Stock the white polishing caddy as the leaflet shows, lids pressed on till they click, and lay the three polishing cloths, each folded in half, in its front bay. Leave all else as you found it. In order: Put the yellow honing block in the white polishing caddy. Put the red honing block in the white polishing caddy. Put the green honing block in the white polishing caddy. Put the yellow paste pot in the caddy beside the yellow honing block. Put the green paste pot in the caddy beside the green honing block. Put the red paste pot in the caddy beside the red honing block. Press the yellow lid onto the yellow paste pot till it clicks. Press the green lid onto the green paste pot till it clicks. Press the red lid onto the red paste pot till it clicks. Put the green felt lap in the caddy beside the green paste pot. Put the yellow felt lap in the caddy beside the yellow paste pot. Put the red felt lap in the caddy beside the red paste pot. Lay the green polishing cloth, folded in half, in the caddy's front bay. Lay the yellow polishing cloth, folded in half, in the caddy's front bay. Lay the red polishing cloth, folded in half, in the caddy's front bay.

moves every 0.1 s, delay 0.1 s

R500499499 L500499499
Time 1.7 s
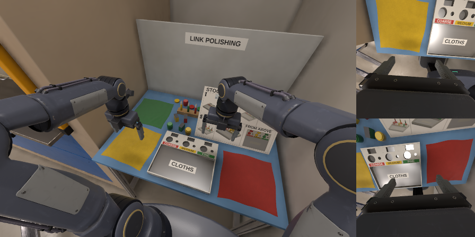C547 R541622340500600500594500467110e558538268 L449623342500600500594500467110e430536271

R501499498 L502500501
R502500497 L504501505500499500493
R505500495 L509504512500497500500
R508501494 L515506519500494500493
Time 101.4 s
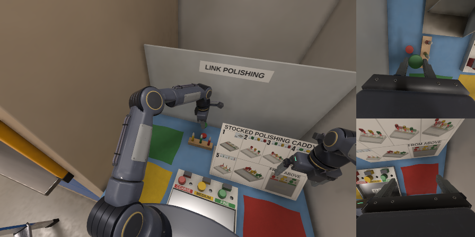C547 R607636300500600500594500467110e581536238 L538661387515599496469500405038e474577340

L475500462500485500500
L477501461499486500500
L479501459499485500500
L483502458500485500500
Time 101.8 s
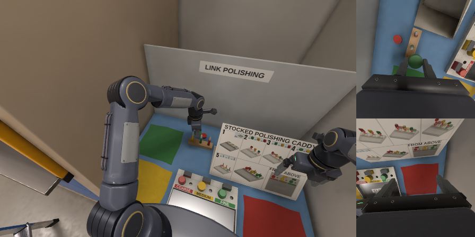C547 R607636300500600500594500467110e581536238 L526661371516599499493501400038e464563333

L488503457500486500500
L494504457499487500500
L499505456499488500500
L505505457500489500500
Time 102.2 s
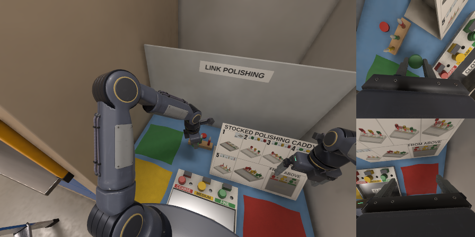C547 R607636300500600500594500467110e581536239 L522662356516599502511501401038e461553324

L510506456500490500500
L514506457500490500500
L515507459500490500500
L515507458500490500500
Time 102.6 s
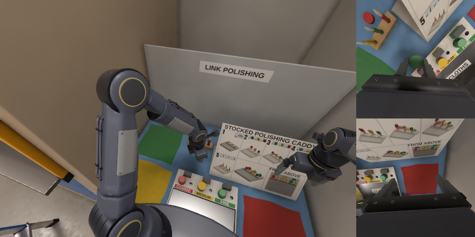C547 R607636300500600500594500467110e581536239 L527665336515599505528501404038e469548316

L516507458499490500500
L518506460499490500500
L521506462500491500500
L526506464500492500500
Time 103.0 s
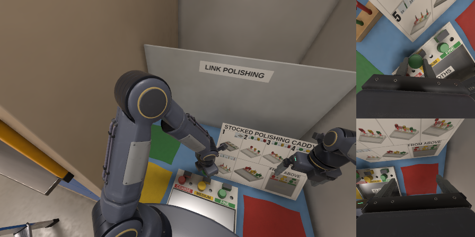C547 R607636300500600500594500467110e581536239 L533668321515599507540500408038e481545308

L529506467500493500500
L531506470500493500500
L530508473500493500500
L523515481
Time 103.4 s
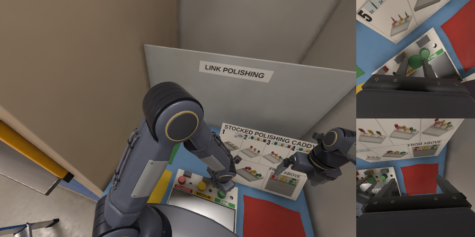C547 R607636300500600500594500467110e581536239 L546671306513599509551501414038e496546297

L514522488500498499500
L505521495
L500514498
hold
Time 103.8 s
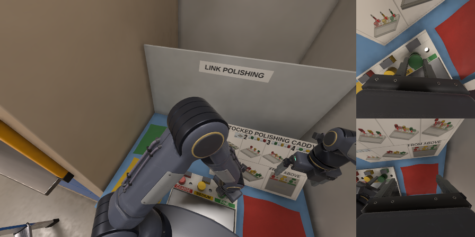C547 R607636301500600500594500467110e581536239 L552679302513599509554501416038e507552292

hold
L499499500
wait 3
L499500499
L499501500
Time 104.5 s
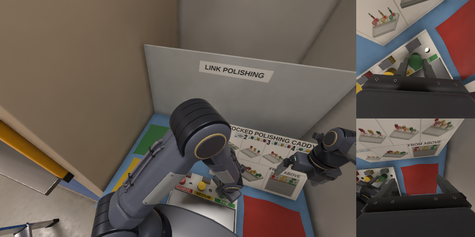C547 R607636300500600500594500467110e581536239 L552680302513599509554500416038e509552292

L499502500
L499503500499500500500
L499503500
L498503500
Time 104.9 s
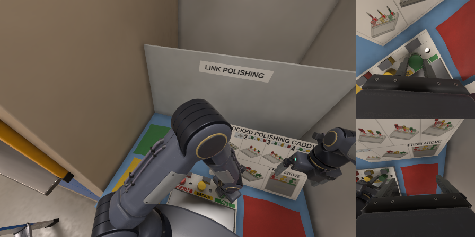C547 R607636300500600501594500467110e581536239 L552681302513599508554500416038e509553293

L498502499
L498503499
L499503499
L499503500
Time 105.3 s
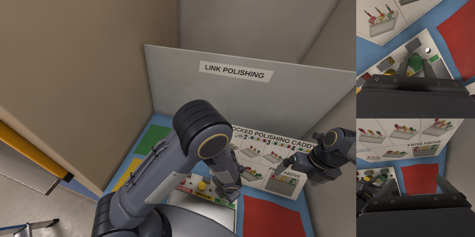C547 R607636300500600501594500467110e581536239 L552683302513599508554500416038e510554293

L499502500
L499503499
L499503499
L499499499
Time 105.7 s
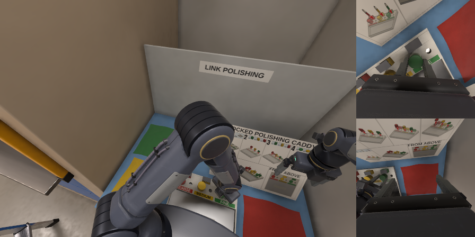C547 R607636300500600501594500467110e581536239 L552684302513599508554500416038e511555293

hold
hold
hold
hold
hold
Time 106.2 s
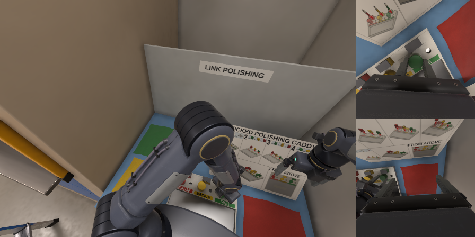C547 R607636300500600500594500467110e581536239 L552684302513599508554500416038e511555293

hold
L499500500
L499501500
L499502500
hold
L499503499
L499504499
hold
L499505500
L499505500
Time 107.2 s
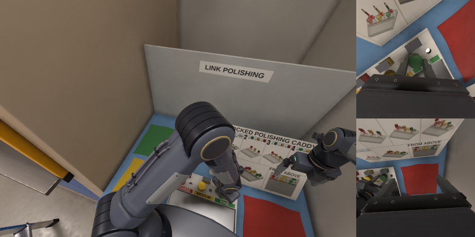C546 R607636301500600500594500467110e581536239 L552684302513599508554500416038e511555293

hold
L499506499
L499507499
L499507499
L499507499
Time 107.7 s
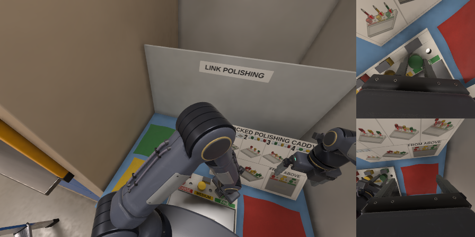C546 R607636301500600500594500467110e581536239 L552684302513599508554500416038e512555293

L499508499
hold
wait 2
L498505499
L498503499
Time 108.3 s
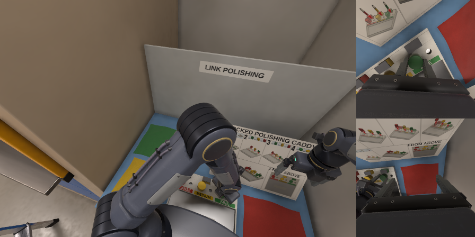C546 R607636301500600501594500467110e581536239 L552685302513599509554500416038e512556293

L498501499
L499499499
L499497499
L499495499
hold
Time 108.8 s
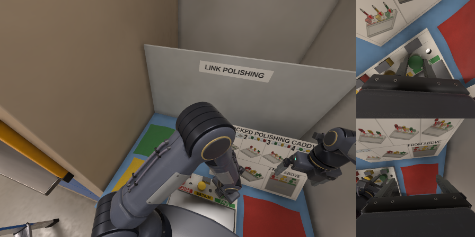C547 R607636300500600501594501467110e581536239 L552684302513599508554500416038e512555293

hold
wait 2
L498501500501500500500
hold
L499502499
